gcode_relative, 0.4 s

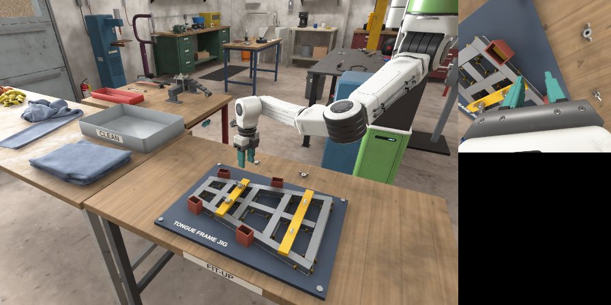R 552 -474 103, 0 0 -100, -96 27 0, 42. Base. Camera 1355 -92 658, -75 -43 -50, -49 87 -1

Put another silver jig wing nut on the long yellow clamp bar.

G91 G1 X-90.6 Y-13.0 Z-1.3 A0.1 B-0.1 C8.2 S42.3
